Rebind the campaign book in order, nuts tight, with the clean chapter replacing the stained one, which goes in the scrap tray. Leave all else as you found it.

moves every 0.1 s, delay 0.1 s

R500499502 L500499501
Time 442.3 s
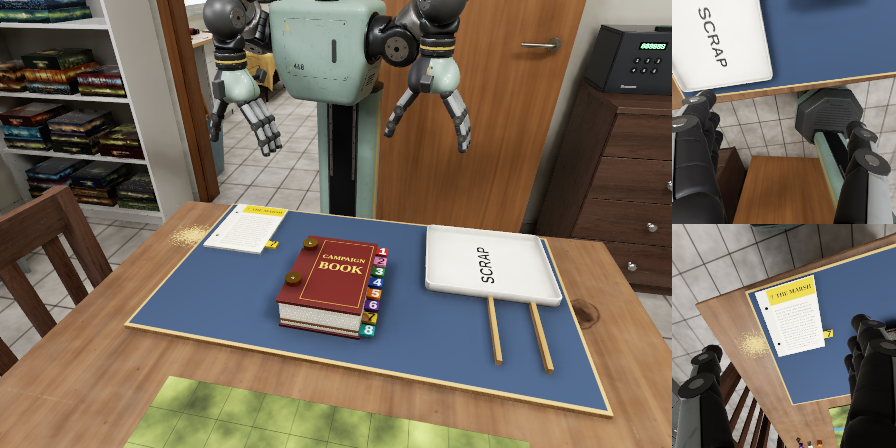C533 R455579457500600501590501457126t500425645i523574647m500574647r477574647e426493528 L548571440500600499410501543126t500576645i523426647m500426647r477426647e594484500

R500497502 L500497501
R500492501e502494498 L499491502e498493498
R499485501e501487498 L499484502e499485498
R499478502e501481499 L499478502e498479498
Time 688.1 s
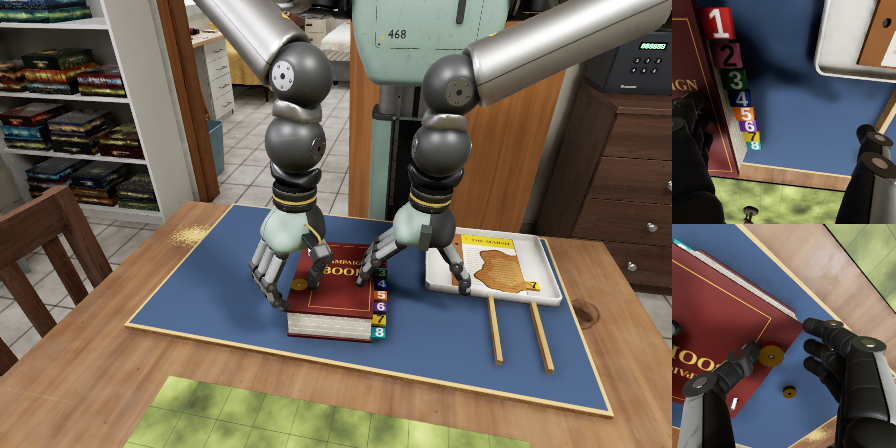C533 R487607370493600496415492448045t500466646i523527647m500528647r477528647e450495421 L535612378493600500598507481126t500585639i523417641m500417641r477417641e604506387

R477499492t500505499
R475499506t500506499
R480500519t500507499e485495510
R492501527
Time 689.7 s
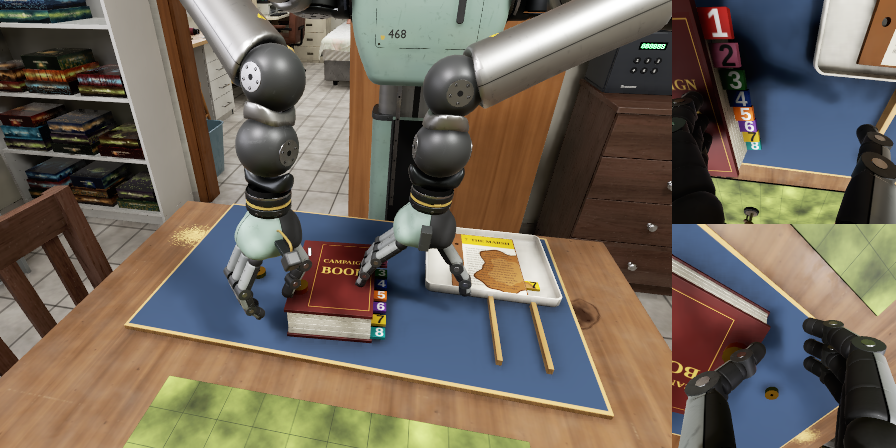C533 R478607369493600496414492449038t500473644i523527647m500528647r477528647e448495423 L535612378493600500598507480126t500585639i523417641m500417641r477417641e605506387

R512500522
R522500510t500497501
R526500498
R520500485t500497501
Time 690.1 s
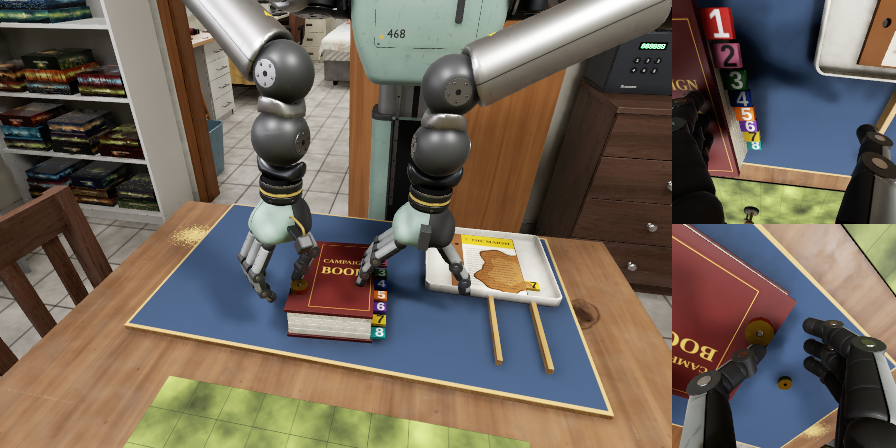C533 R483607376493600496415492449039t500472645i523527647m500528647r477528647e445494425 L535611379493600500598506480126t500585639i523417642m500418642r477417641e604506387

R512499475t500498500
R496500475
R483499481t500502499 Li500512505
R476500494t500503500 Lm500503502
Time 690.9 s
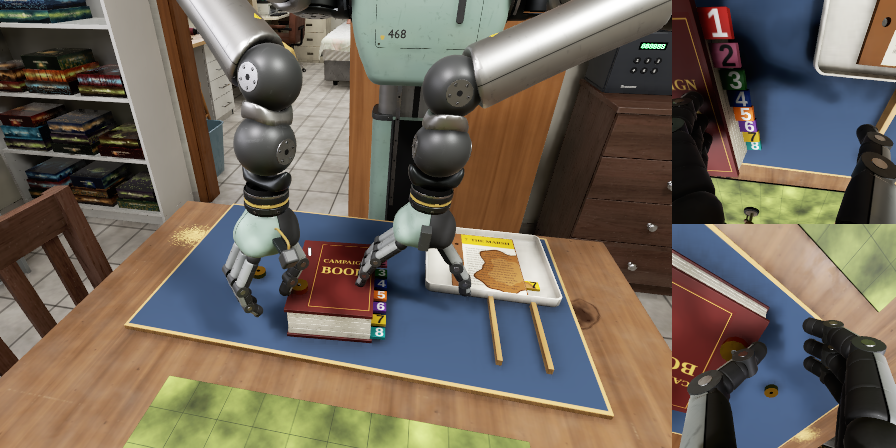C533 R478607369493600496414492449037t500473645i523527647m500528647r477528647e446495424 L535612378493600500598507480126t500585639i523417641m500417641r477417641e604506387

R518500517e504497498 Li500512505
R524500503t500497500 Lm500503501
R525500493
R520500494t500497500
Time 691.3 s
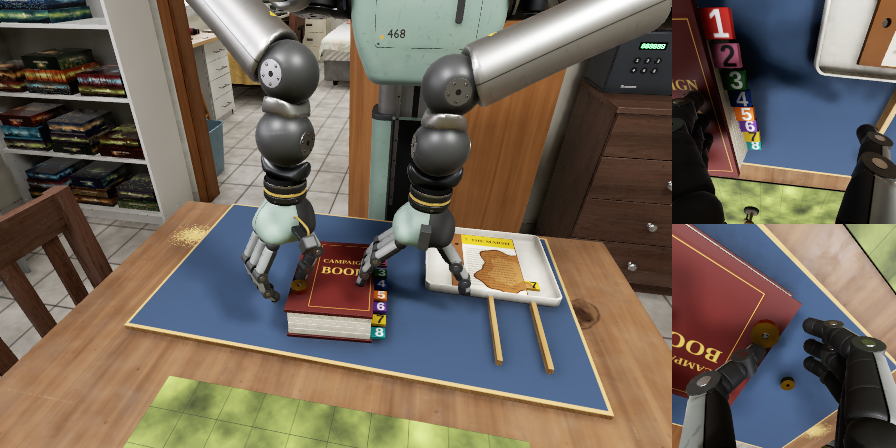C533 R485607376493600496415492449040t500471645i523527647m500528647r477528647e446494424 L535611379493600500598506480126t500585639i523417641m500418641r477417641e604506387

R513501500
R506502503t500501500
Rt500501500 Lm500503502
hold
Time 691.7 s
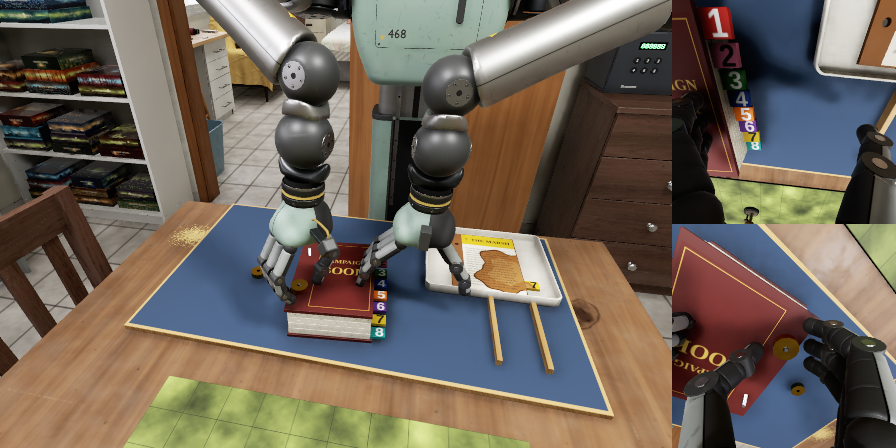C533 R490607375493600496415492449040t500470645i523527647m500528647r477528647e450494422 L535612379493600500598507480126t500585639i523417641m500417641r477417641e604506387

hold
Li500512506r500502502
hold
R499501501
Rt500500501
hold
Li500513506m500503502r500503501
hold
Rt500502500i500498500m500498500r500498500
R499502501t500506500i500494500m500495500r500495500 Lm500503502
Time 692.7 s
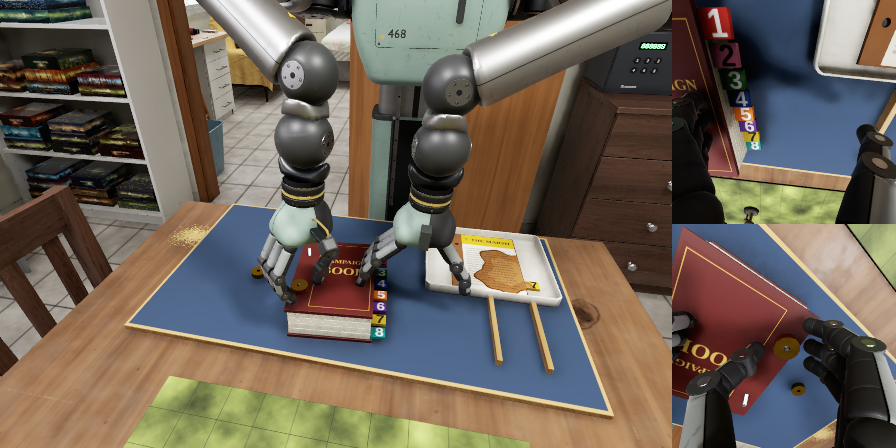C533 R490607375493600496414492449040t500471645i523527647m500528647r477528647e450494422 L535612379493600500598507480126t500585639i523417641m500417641r477417641e604506387

R500502501t500509500i500491500m500492500r500492500
Rt500512500i500489500m500490500r500490500
Rt500506500i500494500m500500499r500495500
R499502501t500506500i500495500m500501500r500495500
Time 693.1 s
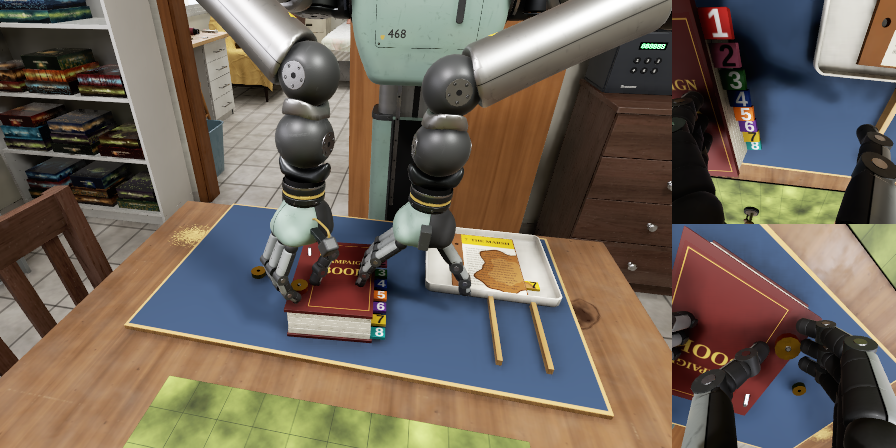C533 R490607376493600496414492449028t500477645i523519647m500523647r477521647e450494422 L535612379493600500598507480126t500585639i523417641m500417641r477417641e604506387

Rt500504498i500498499m500496499r500499499
Rt500514494i500493497m500489497r500493497
R499502501500504500500t500525487i500487494m500482494r500488495
R500501500500523500500t500531482i500484493m500478493r500484494 Lm500504502r500503502
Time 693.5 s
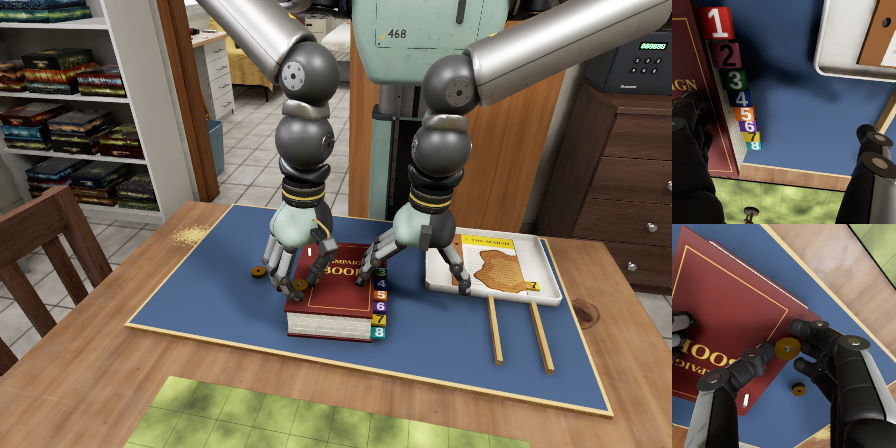C533 R490608376493600496414492449022t500483644i523514646m500523647r477516645e450495422 L535612378493600500598507480126t500585639i523417641m500417641r477417641e604506387

R499500498500544500500m500477492
R498500497500554500500t500527484m500474491
R496500497500556500500t500524487i500498500r500498500 Li500514505
R495500498500556500500t500520490i500502502m500475492r500502502 Lr500504502
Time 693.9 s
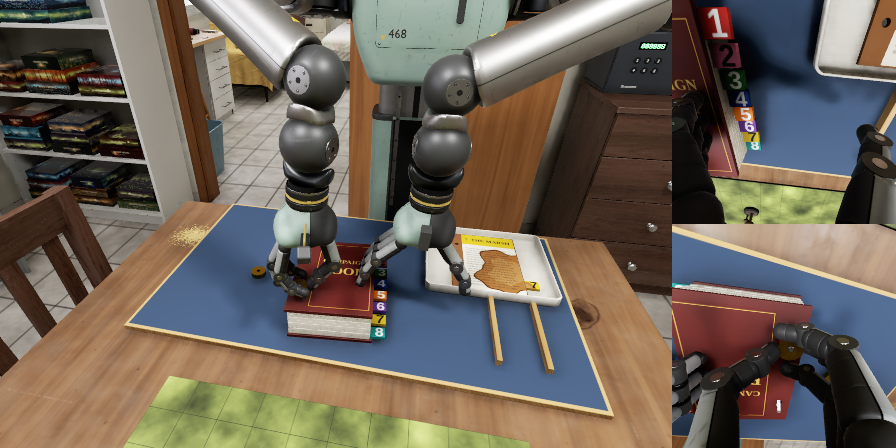C533 R491608375492600499401492490020t500488642i523499640m500525647r477501640e451499420 L535612379493600500598507480126t500585639i523417641m500417641r477417641e604506387

R495500499500552500500t500518491i500504502m500478493r500504502
R496500500500532500500t500516493i500504503m500480495r500504502 Li500513506
R496500501500512500500t500513494i500504502m500482495r500504502
R497500502t500512495i500504502m500481495r500504502
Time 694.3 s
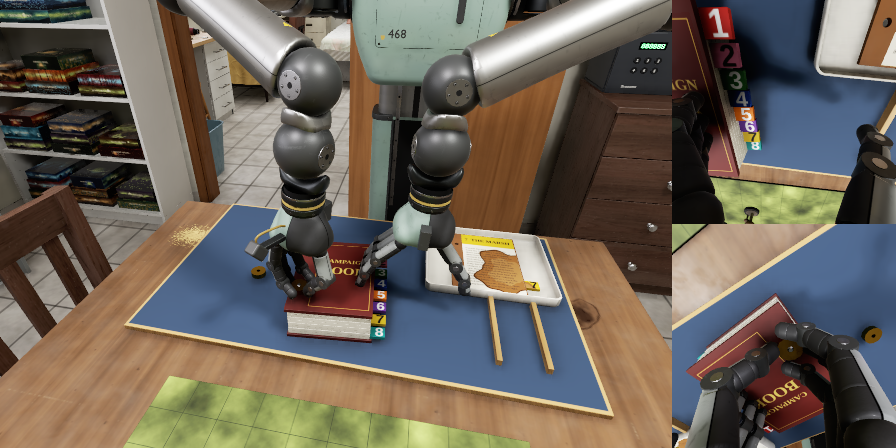C533 R491608374494600505423492563020t500487643i523502641m500525647r477503642e450504420 L535612379493600500598507480126t500585639i523418641m500417641r477417641e604506387

Rt500511495m500482495
R499500500500500500500t500511496i500503501m500483495r500503501
hold
Lm500503502
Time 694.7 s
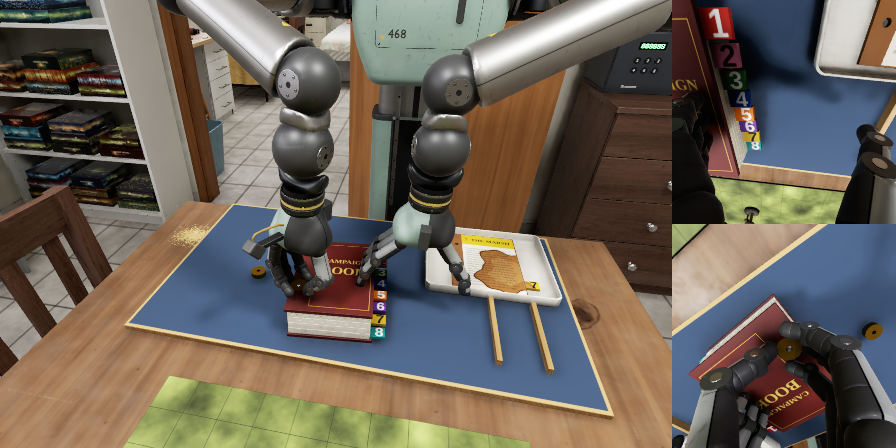C533 R490608374494600505424492565021t500485644i523505643m500524647r477507644e450504420 L535612379493600500598507480126t500585639i523417641m500417641r477417641e604506387

hold
R500500500500500500500
hold
Rt500512495i500499500m500482495r500499500
hold
Rm500483495 Lr500503501
R499500501t500506498m500492498
R498500501500501500500t500499500i500501500m500499500r500501500e500497500
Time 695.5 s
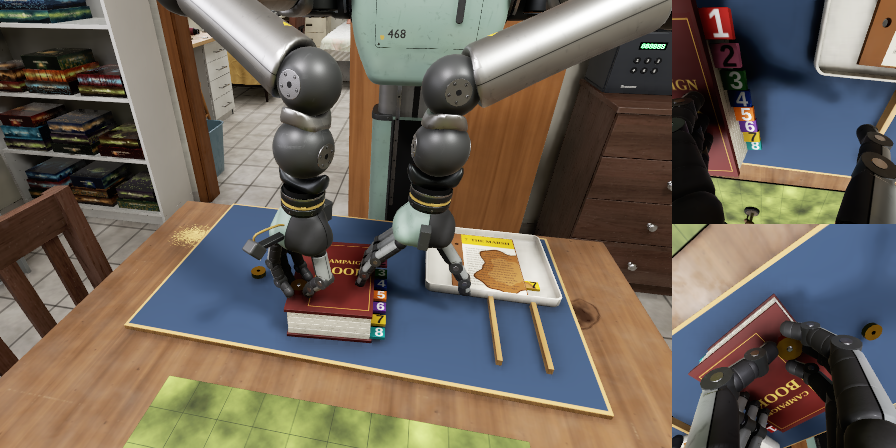C533 R490608374493600505424492564021t500486644i523506644m500524647r477508644e451504420 L535612379493600500598507480126t500585639i523417641m500417642r477417641e604506387

R497500501500502500500m500501500e503495499 Li500512506
Ri500502500r500502500e500498500 Lm500503501
Rt500500499i500502500m500501500r500502500 Lr500503502
R499501501t500499499i500503500m500502499r500503500
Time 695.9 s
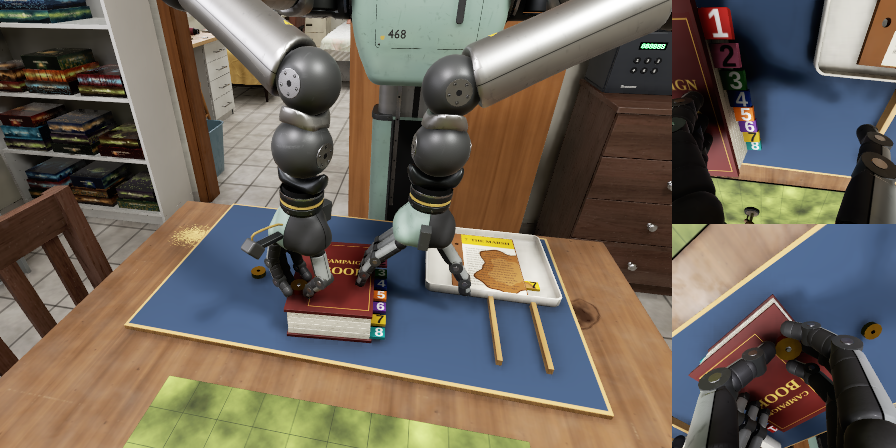C533 R490608374494600505425492565025t500483644i523507644m500525648r477508644e451503420 L535612379493600500598507480126t500585639i523417641m500417641r477417641e604506387

Rt500495500i500507501m500505500r500507501
Rt500490500i500515502m500507499r500513502 Lm500503502
Rt500486500i500517502m500507499r500515502
Rt500485501i500513502m500504500
